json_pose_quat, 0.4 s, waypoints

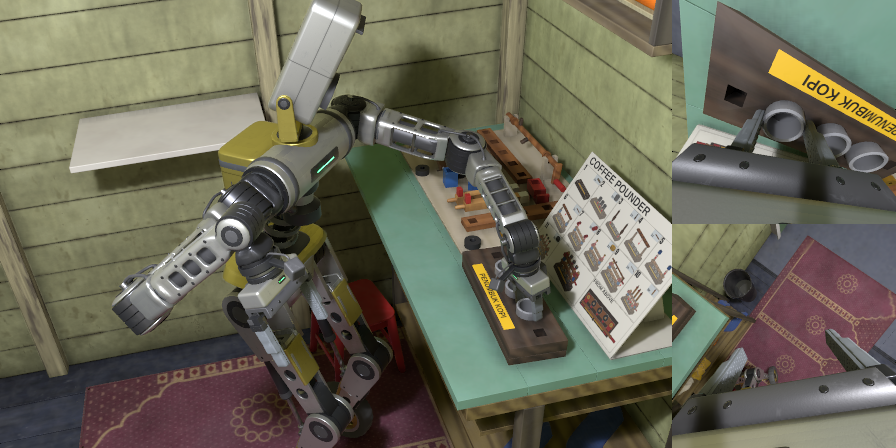R 336 -471 362, 42 0 -91, 0 -100 0, 110. L 565 80 66, 11 14 -98, -79 61 0, 54. Base. Camera 854 -1163 1162, -44 70 -57, 87 49 -7
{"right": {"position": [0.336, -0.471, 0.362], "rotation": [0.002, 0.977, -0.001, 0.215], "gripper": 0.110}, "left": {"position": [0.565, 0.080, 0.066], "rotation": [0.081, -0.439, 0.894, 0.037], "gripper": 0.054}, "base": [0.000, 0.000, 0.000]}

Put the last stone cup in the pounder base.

{"right": {"rotation": [0.003, 0.977, -0.001, 0.214]}, "left": {"rotation": [0.080, -0.439, 0.894, 0.038], "gripper": 0.069}}
